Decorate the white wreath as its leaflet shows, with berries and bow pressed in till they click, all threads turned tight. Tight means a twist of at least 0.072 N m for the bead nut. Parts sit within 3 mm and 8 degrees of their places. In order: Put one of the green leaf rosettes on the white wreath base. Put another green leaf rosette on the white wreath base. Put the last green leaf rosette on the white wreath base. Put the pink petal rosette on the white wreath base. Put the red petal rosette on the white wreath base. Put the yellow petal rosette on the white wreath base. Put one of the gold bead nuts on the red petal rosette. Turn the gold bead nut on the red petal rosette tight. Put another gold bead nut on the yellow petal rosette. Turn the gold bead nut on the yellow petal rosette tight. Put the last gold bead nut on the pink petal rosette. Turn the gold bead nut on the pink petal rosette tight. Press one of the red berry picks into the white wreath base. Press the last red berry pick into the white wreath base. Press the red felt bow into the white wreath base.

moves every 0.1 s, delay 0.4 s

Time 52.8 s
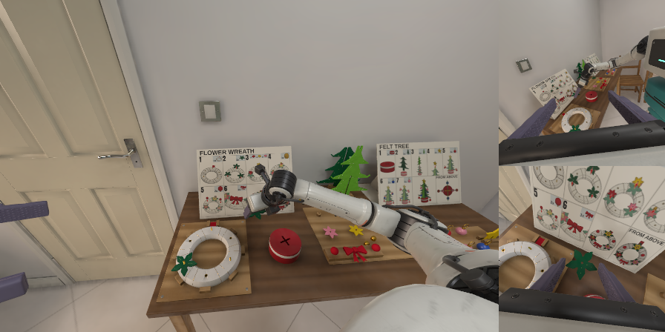C530 R504621374478585549591500541081e590578316 L428549290576528558560503420128e390584201 E464530

R451501491501490500500
R458506492500491500500
R469516494500493501500
R482520496500496501500
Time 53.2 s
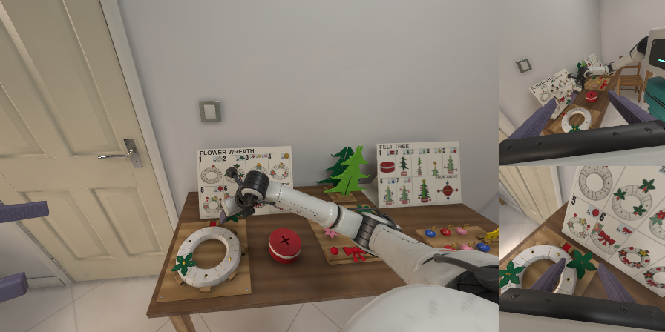C530 R481621369471585545583500555081e573584320 L428549290576528558560503420128e390584201 E464530

R494518498
R499511500
R500505500
hold
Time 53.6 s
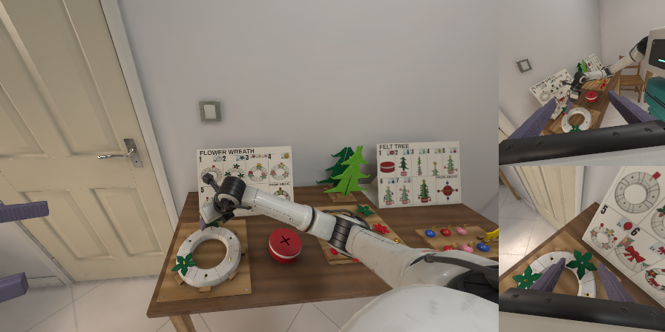C530 R464627366466585541576499565081e558588321 L428549290576528558560503420128e390584201 E464530

hold
hold
hold
R501505500
